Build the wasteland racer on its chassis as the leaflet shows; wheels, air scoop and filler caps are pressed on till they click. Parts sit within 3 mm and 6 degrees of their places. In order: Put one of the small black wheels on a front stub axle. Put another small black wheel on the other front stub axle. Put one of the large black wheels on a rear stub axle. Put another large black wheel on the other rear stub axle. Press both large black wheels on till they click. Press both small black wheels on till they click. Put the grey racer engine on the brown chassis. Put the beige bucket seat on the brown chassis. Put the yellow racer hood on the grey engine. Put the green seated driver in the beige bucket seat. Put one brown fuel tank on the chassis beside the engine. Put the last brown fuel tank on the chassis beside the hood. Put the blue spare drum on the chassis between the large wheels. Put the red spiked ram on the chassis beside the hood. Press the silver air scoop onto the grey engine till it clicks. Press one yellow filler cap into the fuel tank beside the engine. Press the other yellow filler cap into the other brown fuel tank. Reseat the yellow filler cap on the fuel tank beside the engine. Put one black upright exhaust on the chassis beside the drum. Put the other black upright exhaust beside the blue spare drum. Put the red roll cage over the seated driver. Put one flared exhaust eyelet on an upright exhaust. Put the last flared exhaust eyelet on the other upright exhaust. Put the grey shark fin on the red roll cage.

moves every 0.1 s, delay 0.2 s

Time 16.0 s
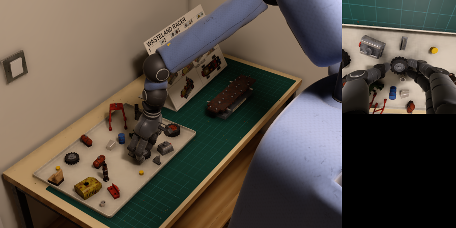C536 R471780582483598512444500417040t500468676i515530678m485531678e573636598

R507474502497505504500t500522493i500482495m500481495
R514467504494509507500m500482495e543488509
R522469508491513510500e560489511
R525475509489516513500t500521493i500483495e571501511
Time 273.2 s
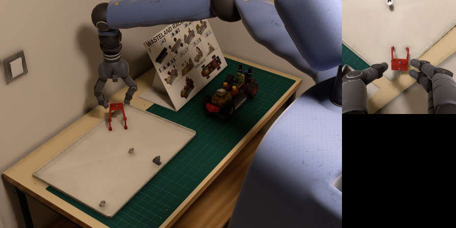C536 R444761629500600500401500488055t500460676i515538678m485538678e539642584

R501508499
R501504499
hold
hold
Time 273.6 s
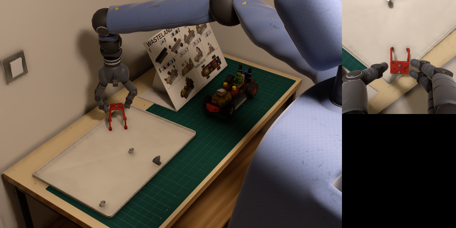C536 R444765630500600500401500488055t500460676i515538678m485538678e538645583

hold
Rt500505500i500495500m500496500
R500499498
Rm500496500
Rt500504500i500495500m500496500
Rt500499500i500500501m500496500
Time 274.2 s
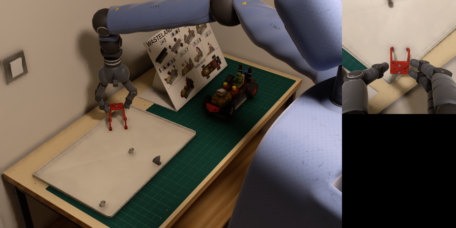C536 R444765630500600500401500488049t500464676i515535678m485535678e538645583

Rt500501500i500499500m500499500
Rt500505499i500497499m500498500
R500497498t500510498i500494498m500496499
R501491498t500511497i500493498m500494498
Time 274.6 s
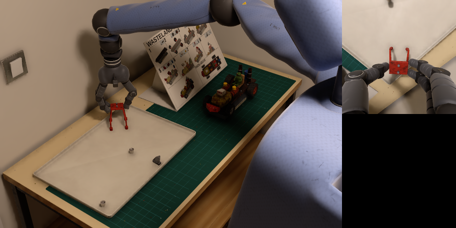C536 R444765629500600500401500488046t500464677i515533678m485533678e538645583

R504484499i500492498m500492498
R512474502500502500500
R522466505500505499500t500509498e518479508
R534463510500507499500
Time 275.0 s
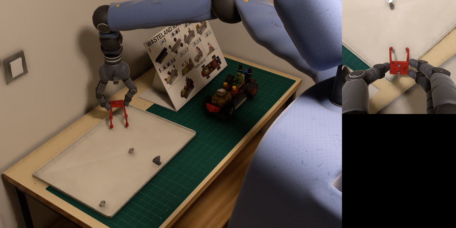C536 R445761630500600500401500489044t500467676i515533678m485533678e540643584

R542463512500508500500e536473515
R548468515499509500500e539472514
R550470516499510500500
R550474517499510499500
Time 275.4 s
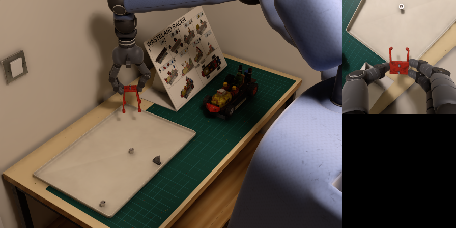C536 R460746634500600501400500499044t500467676i515533678m485533678e554632590

R551476517500510499500
R551479518500510499500e540486508
R553480518499510499500e538479504
R553481518499510500500e538483504
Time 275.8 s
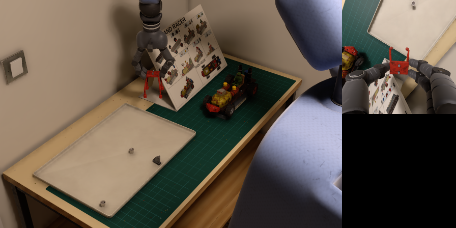C536 R484735643500600501401500516044t500467676i515533678m485533678e580621597

R553483518500510500500e540492505
R554486519500511499500e539499505
R554488519500511499500e538500504
R554490519500510499500e537502503
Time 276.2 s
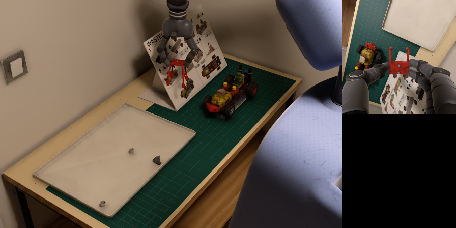C536 R507729651500600500405500531044t500467676i515533678m485533678e600615598

R555492519500510499500e537504502
R554496519500510500500e536505501
R554499519500509500500e534505500
R554503519500509500500e532508500
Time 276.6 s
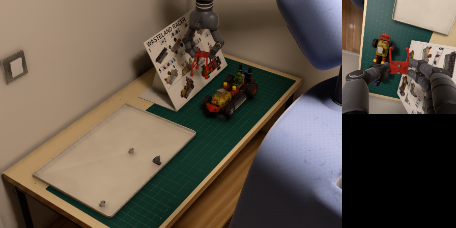C536 R528726659501600500410500543044t500467676i515533678m485533678e614615599

R553509519500509499500e528513501
R550517519500508499500e525516501
R545526517500506500500e521519502
R535534513500504500500e514522503
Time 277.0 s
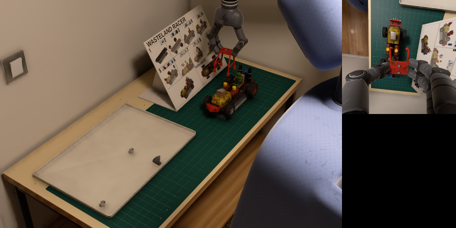C536 R550729667500600500416501555044t500467676i515533678m485533678e630617598

R523537509e508527504
R511531504501501499500e500526505
R504522501e499518503
R500510499
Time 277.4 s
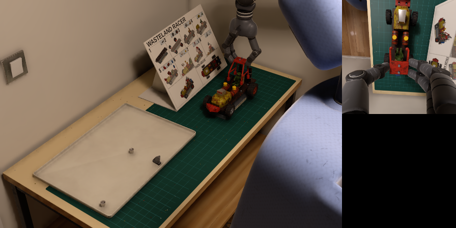C536 R564746673501600499419501559044t500467676i515533678m485533678e638628599

R500503497
hold
hold
R500498499
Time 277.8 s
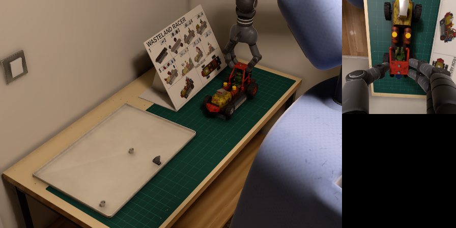C536 R565749673501600500419501559044t500467676i515533678m485533678e638629600

hold
hold
hold
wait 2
R499497498
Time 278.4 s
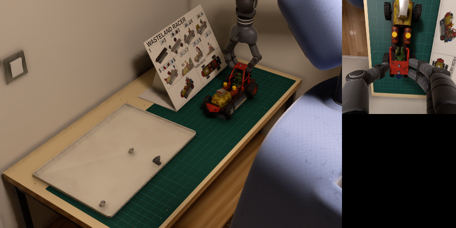C536 R565749673501600500419501559044t500467676i515533678m485533678e638629600

hold
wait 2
R499499499501501501500
R499500499501501502500
R500502498501501502500
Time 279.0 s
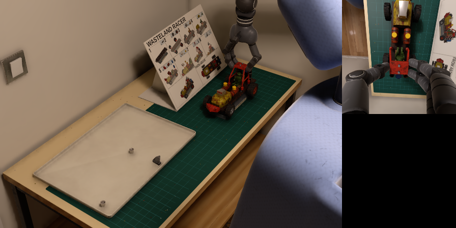C536 R564749673501600500419501559044t500467676i515533678m485533678e638629600

R500503498
R500503499
R500503499
hold
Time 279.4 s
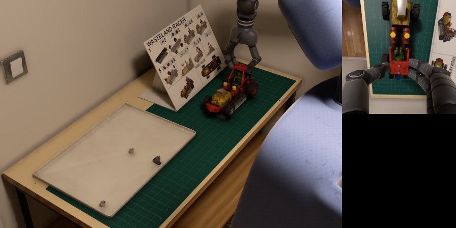C536 R564751673499600501420498560044t500467676i515533678m485533678e640630599

R500500498
hold
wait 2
R500498498t500505499i500496499m500496499
R500497498t500501500i500499500m500499500
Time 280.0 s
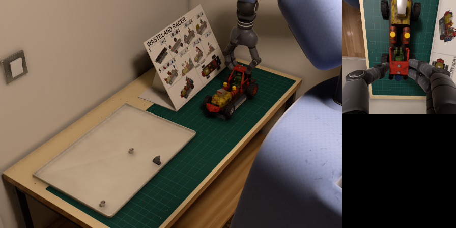C536 R564752673499600501420498560044t500467676i515533678m485533678e640631599

Rt500498500i500502500m500502500
Rt500497500i500503500m500503500
Rt500496500i500504500m500504500
R500497498
R500489498
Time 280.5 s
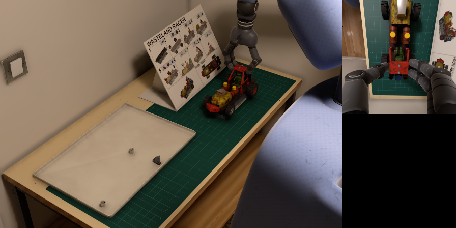C536 R564752673499600501420498560050t500463676i515536678m485536678e640631599

R500481498t500498500
R500483498i500501500
hold
hold
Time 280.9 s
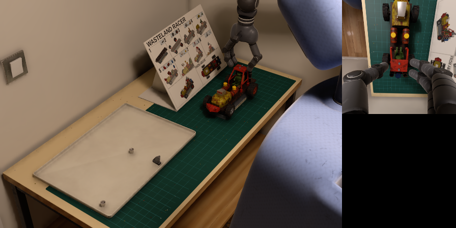C536 R564747673499600501420498560054t500461676i515537678m485538678e641630599

hold
hold
R493494493t500504500i500496500m500496500
R485490485t500512500i500488500m500489500e491495501
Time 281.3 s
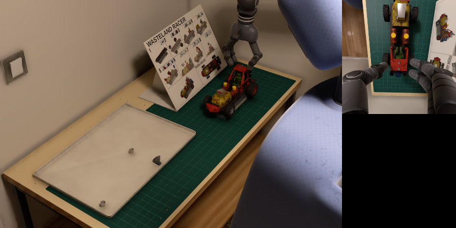C536 R564747673499600501420498560055t500460676i515538678m485538678e641629599

R474492475i500488500m500489500
R465498468500501499500t500512500i500488500m500488500
R459504464t500504500i500498500m500498500
R457506462t500507499i500495499m500495499e477502504
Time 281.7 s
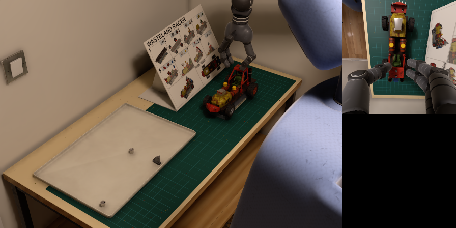C536 R556745666499600501420498560035t500471676i515528678m485528678e640627599

R458507462t500502500i500497500m500497500e475502504
R457506462t500504500i500495500m500496500e473504504
R457508461m500497501e472506504
R457508462499501500500t500505499i500496499m500497499
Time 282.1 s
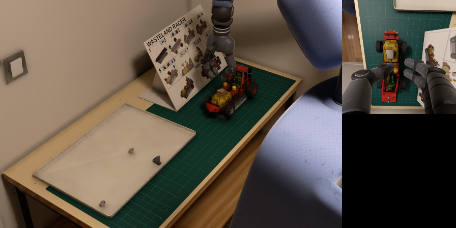C536 R536748649500600501421499561023t500477676i515522678m485523678e628627601

R457509462t500514494i500489496m500489496
R458510462t500503499i500497499m500497499e468510503
R458510462t500506498i500494499m500494499e467506501
R458509462t500492504i500505503m500504503e464507500
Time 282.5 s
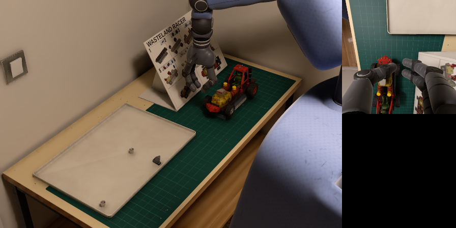C536 R517753634501600500421500562005t500487673i515514676m485515675e615630602

R458510462500501500500i500505502e464511500
R457510463e462511499
R458512463e460510497
R458512462m500501500e460513496
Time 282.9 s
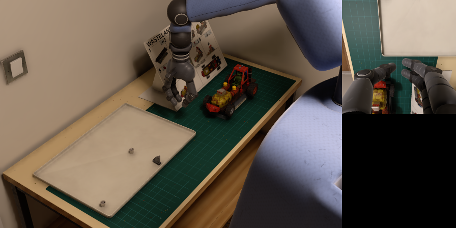C536 R501757621501600500422500562015t500480676i515518678m485518678e603632602

R458512462e460514495
R458513463e458513493
R458514463499501501500e457513491
R459514463
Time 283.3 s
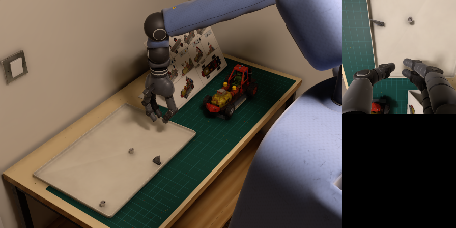C536 R483763605501600500422500562018t500479677i515520678m485519678e585636601

R462514466
R467515469
R477515478
R487513488
